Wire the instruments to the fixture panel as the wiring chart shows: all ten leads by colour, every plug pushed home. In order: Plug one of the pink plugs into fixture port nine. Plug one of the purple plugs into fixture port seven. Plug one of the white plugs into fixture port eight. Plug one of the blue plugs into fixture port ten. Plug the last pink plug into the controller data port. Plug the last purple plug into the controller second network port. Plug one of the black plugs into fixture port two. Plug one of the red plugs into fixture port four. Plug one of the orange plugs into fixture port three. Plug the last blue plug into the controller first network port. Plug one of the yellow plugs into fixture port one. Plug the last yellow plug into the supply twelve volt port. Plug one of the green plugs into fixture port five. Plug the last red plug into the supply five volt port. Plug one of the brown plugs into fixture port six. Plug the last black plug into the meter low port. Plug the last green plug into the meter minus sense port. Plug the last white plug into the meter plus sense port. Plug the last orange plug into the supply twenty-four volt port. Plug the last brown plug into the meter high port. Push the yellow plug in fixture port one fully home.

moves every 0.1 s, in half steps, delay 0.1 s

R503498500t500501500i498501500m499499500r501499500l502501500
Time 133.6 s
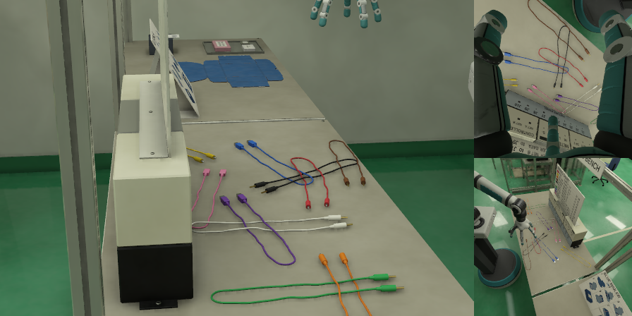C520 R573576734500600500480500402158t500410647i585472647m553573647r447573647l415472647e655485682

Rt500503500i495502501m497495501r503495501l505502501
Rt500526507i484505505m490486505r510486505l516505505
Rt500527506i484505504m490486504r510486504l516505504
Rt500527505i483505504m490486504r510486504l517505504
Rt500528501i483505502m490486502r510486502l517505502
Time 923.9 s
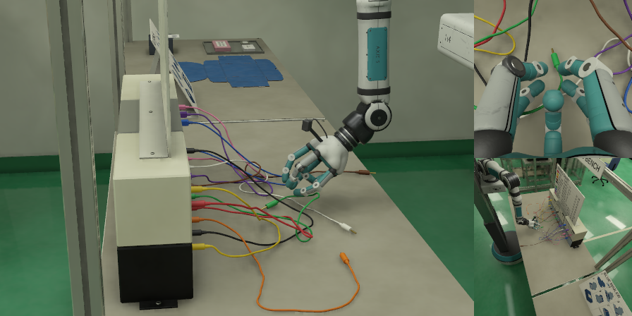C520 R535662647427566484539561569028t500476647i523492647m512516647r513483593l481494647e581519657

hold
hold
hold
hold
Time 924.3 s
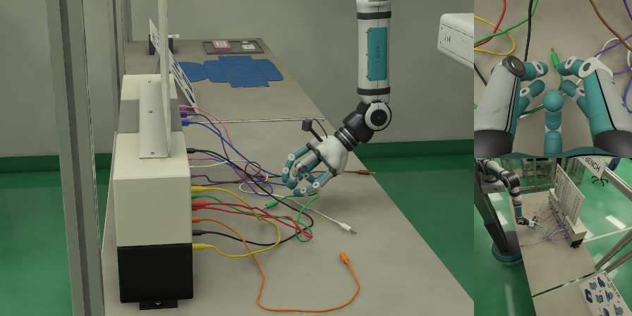C520 R535662647427566484539561569028t500476647i523492647m512516647r513483593l481494647e581519657

hold
R496502499500496500500
R487506499500492500500
R476510499500486500500
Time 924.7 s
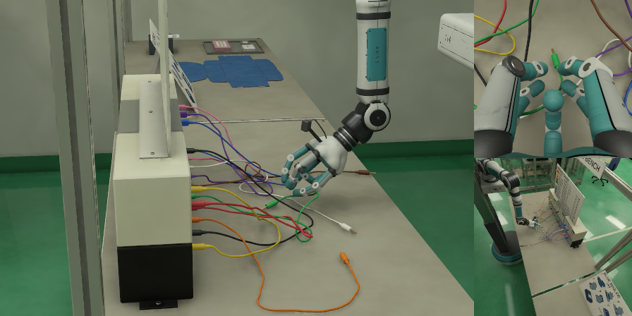C520 R534663647427566481537561570028t500476647i523492647m512516647r513483593l481494647e581520657

R467514500500482500500
R465520500500482500500
R469524498500484500500
R477524498500488500500
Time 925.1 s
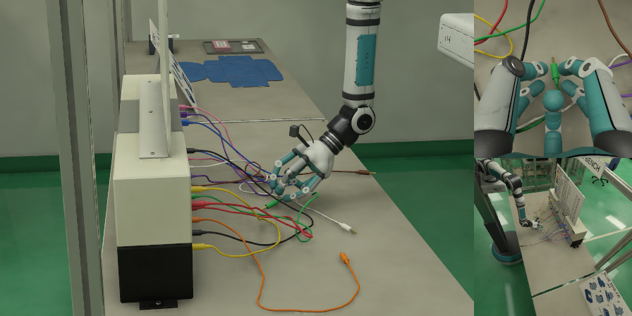C520 R526667647430566472527561575028t500476647i523492647m512516647r513483593l481494647e577525655

R487522496
R494518497501498501500
R499516499
R501510499
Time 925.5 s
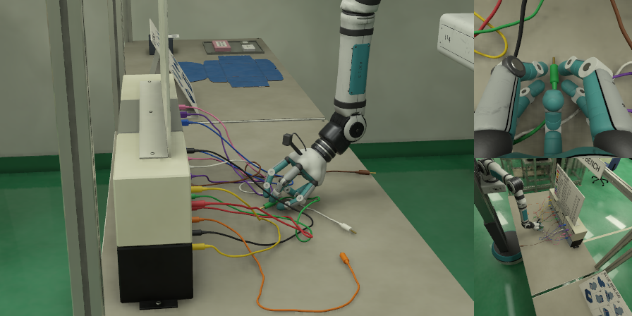C520 R524672647431566470525561576028t500476647i523492647m512515646r513483593l482493646e576530654

R503506497
Rm498504501l496503501
R500504497m496506502l494505502
Rm495509502l492507502
Rm494511502l490509503
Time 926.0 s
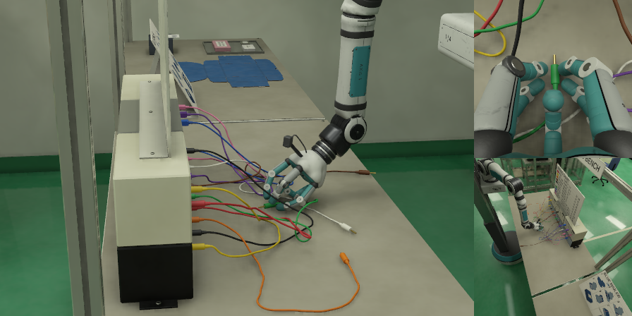C520 R524672647431566470525561576027t500476647i523492647m513514646r513483593l483492646e576530654

Rm494512503l489509503
R500506497
R499508499
R496508499
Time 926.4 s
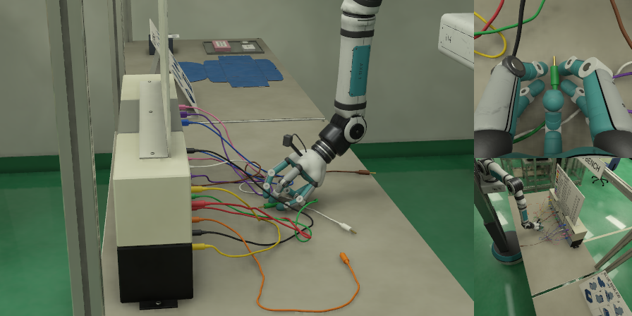C520 R524672647430565470524561576027t500476647i523492647m511516647r513483593l481493647e576530654

hold
R496510499
Rm503501500l501500500
Rm505502500l502500500
Rm506503500l502501500
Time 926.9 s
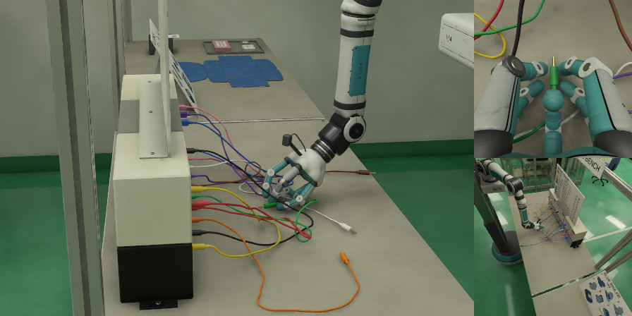C520 R524672647431565470525561575027t500476647i523492647m511515646r513483593l480493647e576530654

Rm496494500l506505500
Rm492492497l508506498
hold
Rl505505498
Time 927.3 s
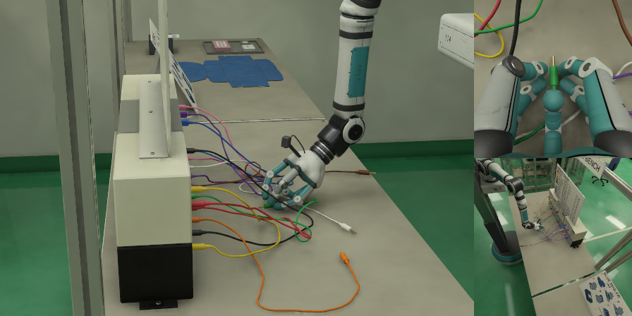C520 R523673647431566470525561575024t500476647i523492647m510510645r513483593l488493646e576531654

Rl503505499
Rl502505499
hold
hold
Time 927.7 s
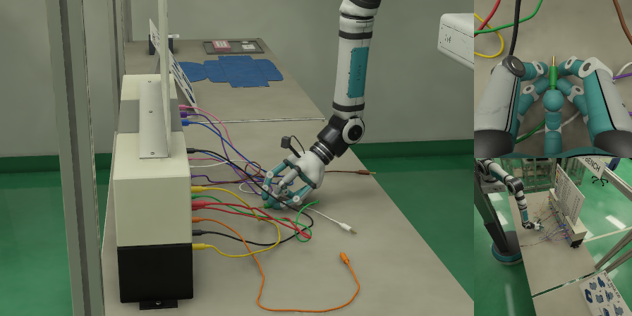C520 R523673647431566470525561576023t500476647i523492647m509508644r513483593l490493645e576531654

Rl501505499
hold
Rm497497498l500505499
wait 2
Rm490490492l513508491
Rm490490491
Rm490491492
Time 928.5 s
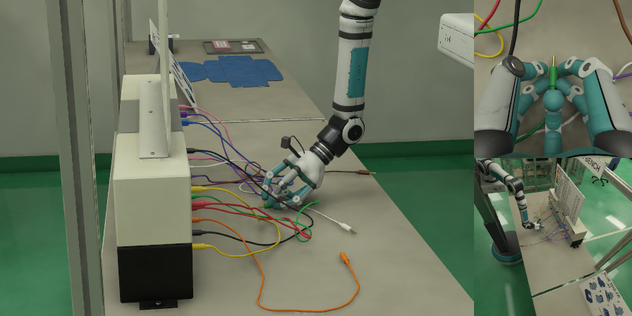C520 R523673647431566470525561576022t500476647i523492647m508507644r513483593l491493645e576531654

Rl511508492
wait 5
R501492499
R501484499
R501474499
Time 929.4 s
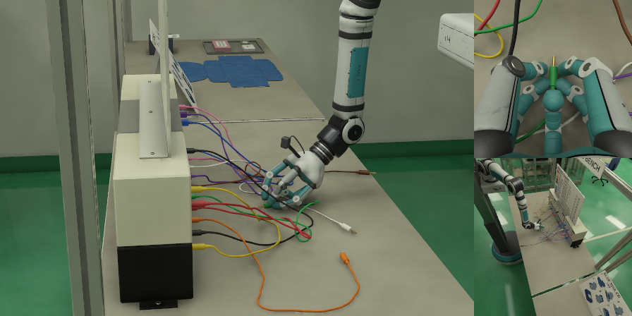C520 R523672647431566470525561576022t500476647i523492647m508507643r513483593l491493645e576530654

R501468499
R503462497
R501460499
R501468499
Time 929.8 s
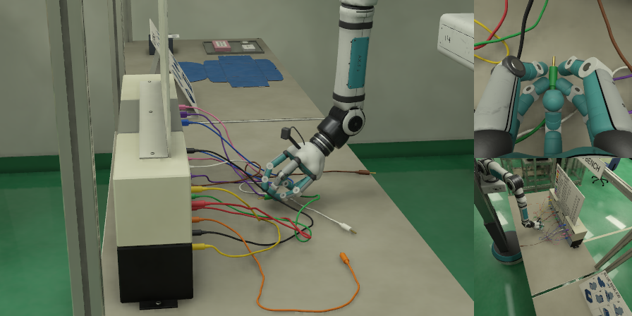C520 R523665647431566470525560576022t500476647i523492647m508507643r513483593l490493645e576522654

R501478499
hold
R501496499
hold
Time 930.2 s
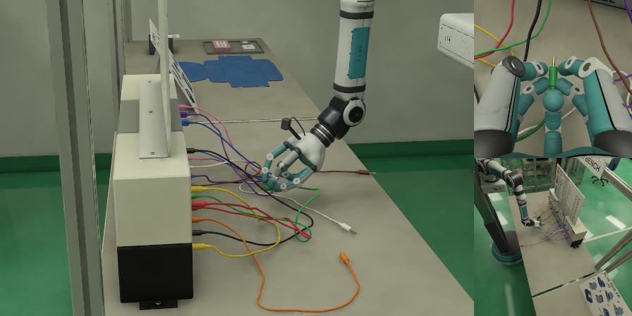C520 R523661647431566470525560576022t500476647i523492647m508507643r513483593l490493645e576520654

hold
R500488500499502501500
R499474504500504500500
R496456510500506500500
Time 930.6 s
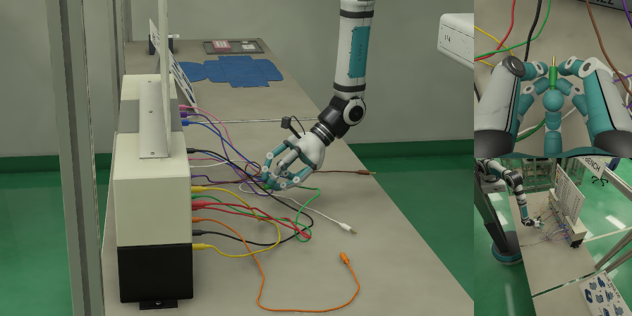C520 R523660648430565471526561575022t500476647i523492647m508507643r513483593l490493645e576519654

R493442513500508500500
R486428517500512500500
R479422519500514500500
R468424520500514500500
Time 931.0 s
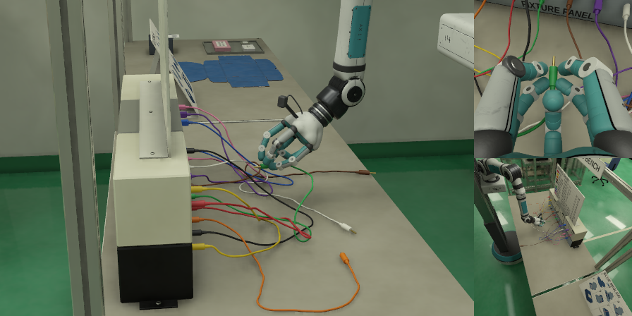C520 R520647651429566476532561573022t500476647i523492647m508507643r513483593l490493645e577508652

R458428521500514500500
R450432522501512499500
R441436522501512499500
R436446519500510500500
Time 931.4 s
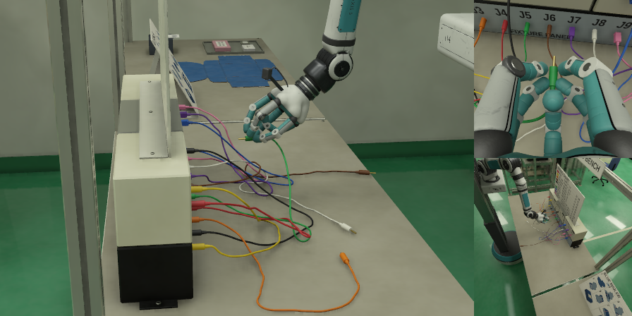C520 R508630657427567485540560569022t500476647i523492647m508507643r513483593l490493645e575491644

R433458514500508500500
R429474505
R429492500
R435512494
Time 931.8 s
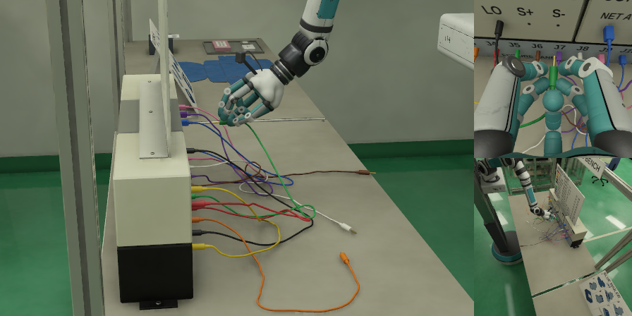C520 R493625659427567487543560568022t500476647i523492647m508507643r513483593l490493645e570490638

R442524492500498500500
R456528492
R469524496
R481514496
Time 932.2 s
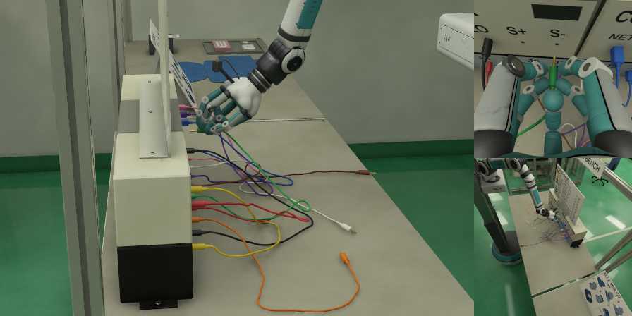C520 R483630658427567486542560568022t500476647i523492647m508507643r513483593l490493645e565497637

R491506497
R497500497
hold
hold
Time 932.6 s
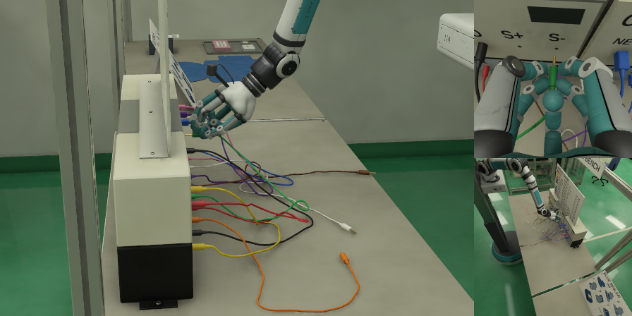C520 R480632657427567486542560568022t500476647i523492647m508507643r513483593l490493645e563500636

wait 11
R500498500
R494498500
R490498499
R489496500
R490496499
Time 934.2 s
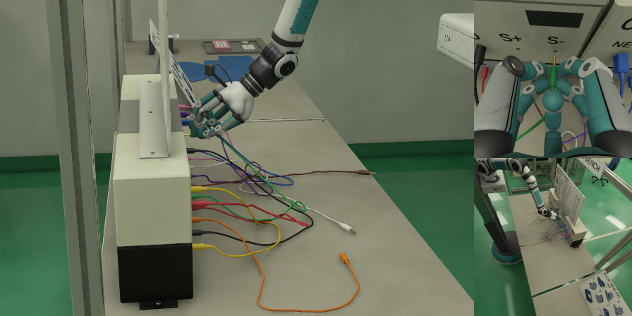C520 R479632658427567486542560568022t500476647i523492647m508507643r513483593l490493645e563500636

R491496497
R491498497
R494498497
hold
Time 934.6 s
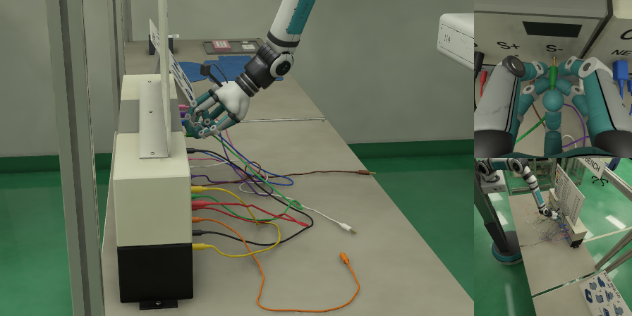C520 R476632658427567486542560568022t500476647i523492647m508507643r513483593l490494645e562501635

R501496499
hold
hold
R499498499
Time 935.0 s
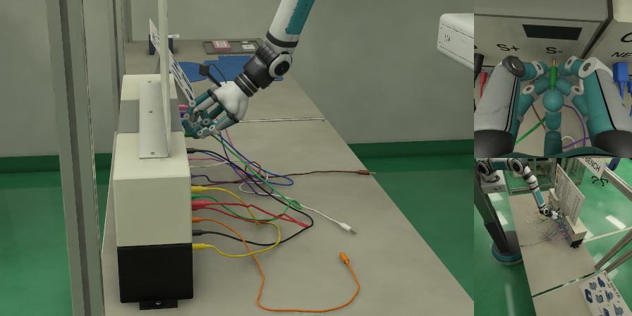C520 R476632658427567486542560568022t500476647i523492647m508507643r513483593l490494645e562501635

hold
R496496499
R494496497
R493496496
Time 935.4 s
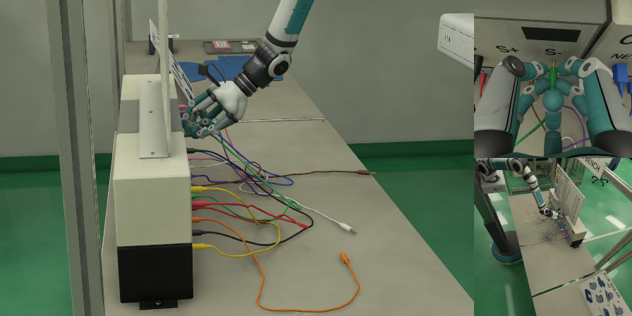C520 R475632658427567486542560568022t500476647i523492647m507508643r513483593l490495645e562501635

hold
R494498497
hold
hold
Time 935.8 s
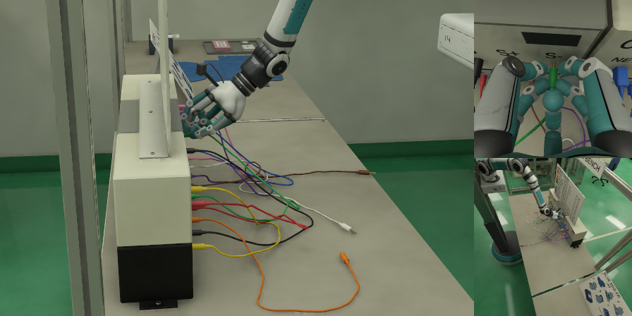C520 R474632657427567486542560568022t500476647i523492647m507508643r513483593l489495645e561502635

hold
R501496499
hold
Rm504506500l493498500
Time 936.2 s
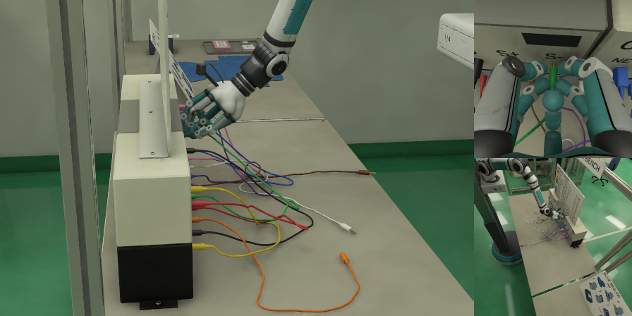C520 R474631657427567486542560568022t500476647i523492647m507508643r513483593l489494645e561502635

hold
Rm504506500l493498500
Rm504506500l493498500
Rm503505502l496500501
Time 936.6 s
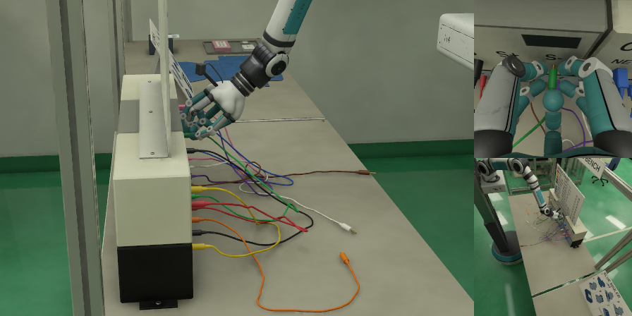C520 R474631657427567486542560568026t500476647i523492647m511514643r513483593l483492645e561502634

Rm501503503
Rm500500503l500501502
Rl501501501
hold
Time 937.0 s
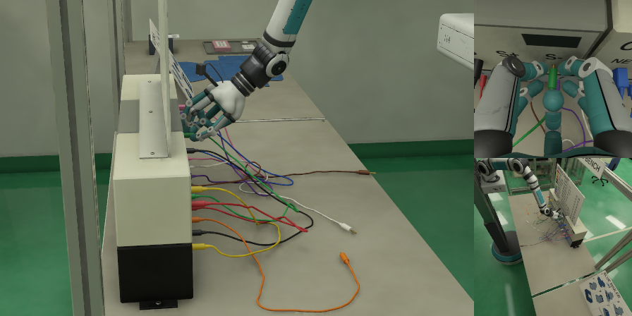C520 R474631657427567486542560568028t500476647i523492647m512517646r513483593l480493647e561502635

hold
R507500498501502501500
R513502498500506503500
R515502498499510504500
R514502499500510506500
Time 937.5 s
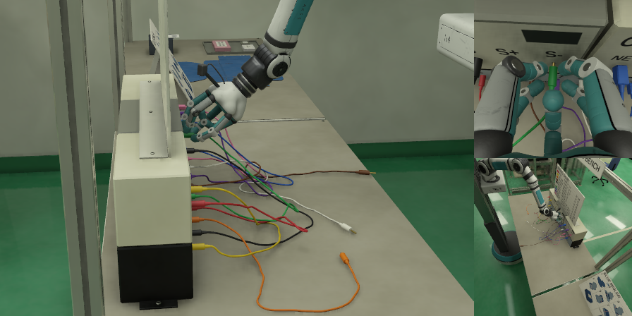C520 R475632657426566488544561567028t500476647i523492647m512516646r513483593l481493646e561501635

R508500500
R506498500499502501500
hold
hold
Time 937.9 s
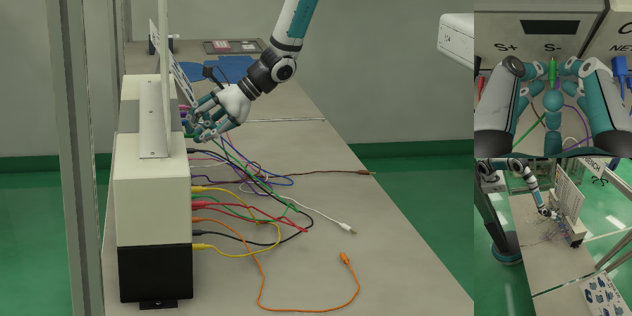C520 R477632658424564491545562565028t500476647i523492647m512516646r513483593l481493646e562501635

R503498497m496494500l507503500
Rm494493498l509503498
Rm494492497l510503497
Rm493491495l511504495
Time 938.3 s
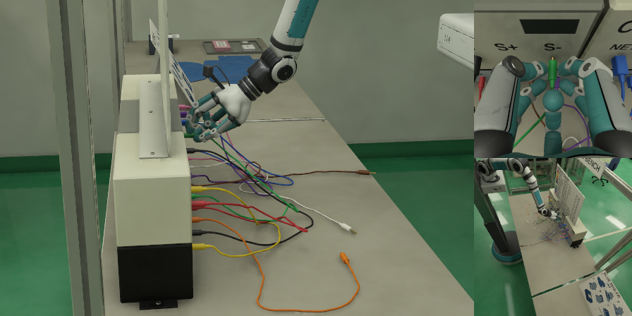C520 R477632657424564491545562565025t500476647i523492647m509512646r513483593l485495646e562501635

Rm493491495l511504495
Rm493491495l511504495
Rm493491494l511505493
hold
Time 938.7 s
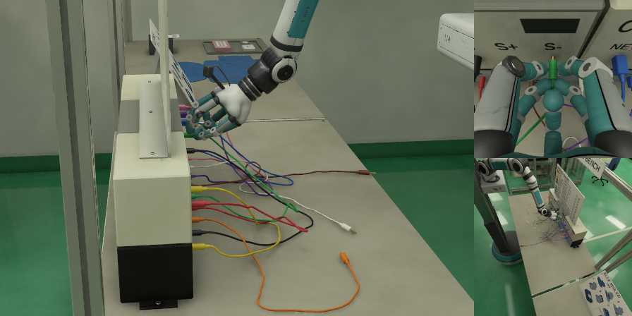C520 R477632657424564491545562565020t500476647i523492647m506507645r513483593l492496645e562501635

hold
R494496497m492492493
R489492498
R486490498
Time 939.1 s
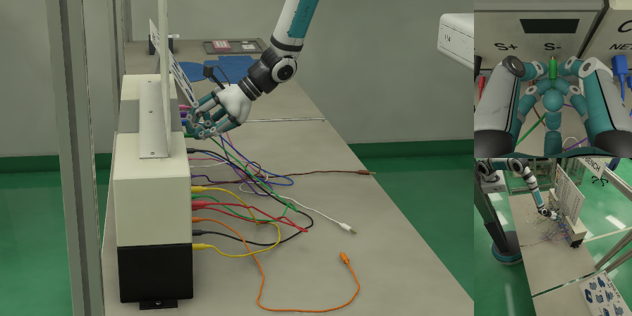C520 R476632657424564491545562565020t500476647i523492647m506507644r513483593l492497644e561501635

R486492498
R487494496
hold
hold
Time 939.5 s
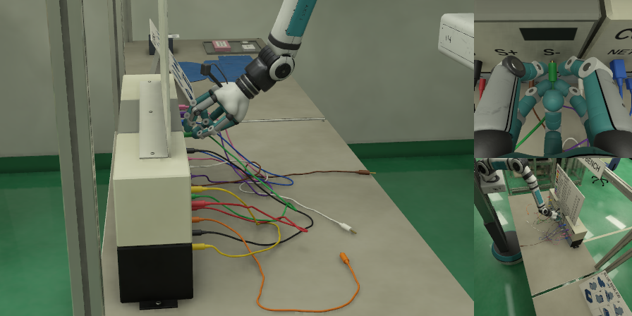C520 R475631658424565491545562564021t500476647i523492647m504508645r513483593l491499644e561501634

hold
R487496496
R484496496
R480496495
R480494495
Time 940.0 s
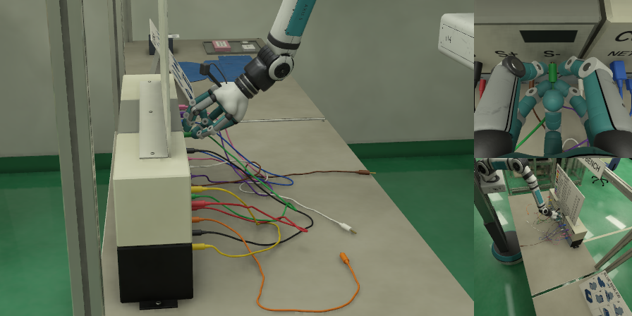C520 R475631657424565491545562564021t500476647i523492647m504509645r513483593l490500644e561501634

hold
R490496496
R494500497
R499502499
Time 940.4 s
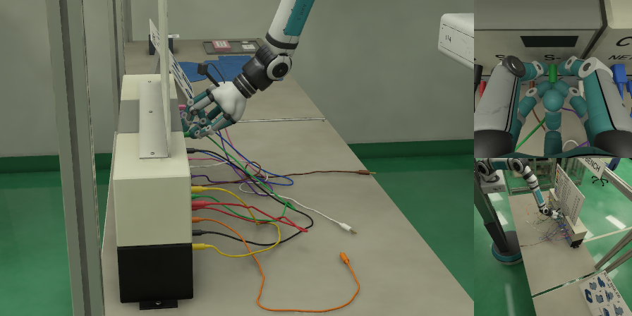C520 R474631657425565491545562565021t500476647i523492647m504509645r513483593l490500644e561501634

hold
R497498497
hold
hold
Rm503505500l495498500
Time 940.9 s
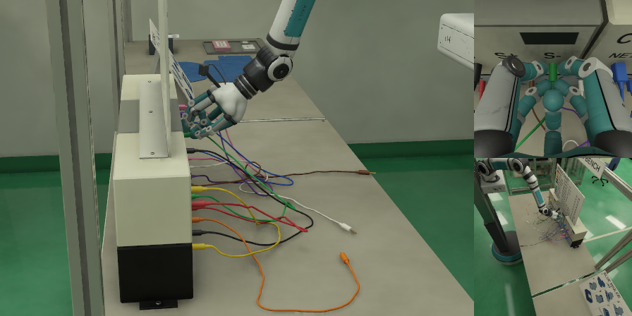C520 R474631657424565491545562565020t500476647i523492647m505508644r513483593l491498644e561501634

Rm504506501l493498501
hold
Rm505505500l493497500
Rm505505500l493497500
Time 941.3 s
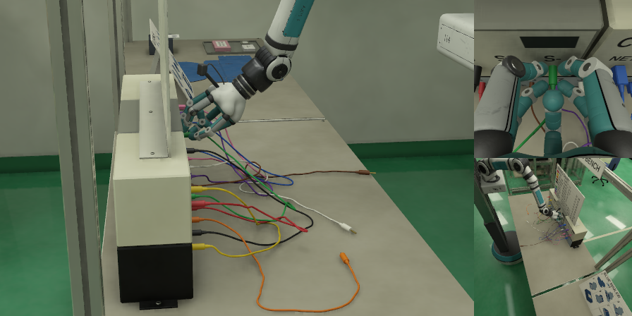C520 R473631657424564491545562565025t500476647i523492647m508513645r513483593l485496645e561502634

Rm504504501l495498501
Rm502502502l498499502
Rl501499502
hold
hold
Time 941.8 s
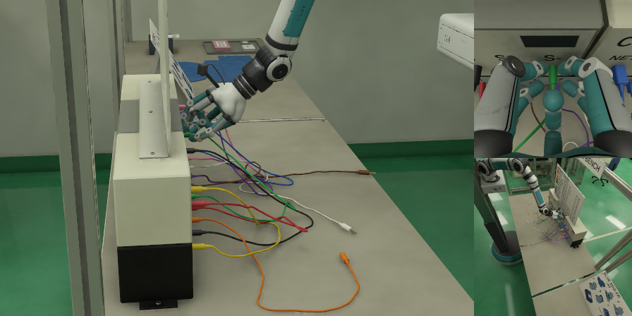C520 R474631657424564491545562565029t500476647i523492647m513517646r513483593l480493647e561501634

R507494498
R511486500
R521476501
R534468502501498499500
R550462500501492499500
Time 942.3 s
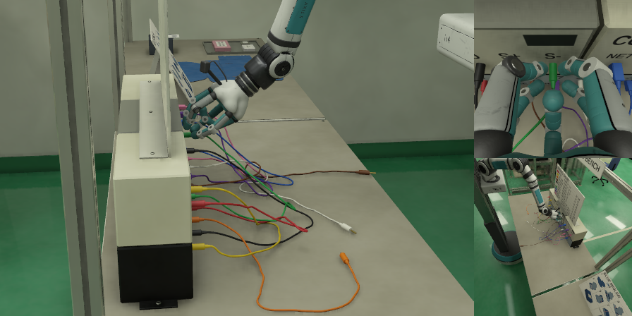C520 R477628657424564491545562565029t500476647i523492647m512517646r513483593l481493647e563496634

R559456495501484499500
R567458486499470499500
R573462480499460499500
R575468475499450499500
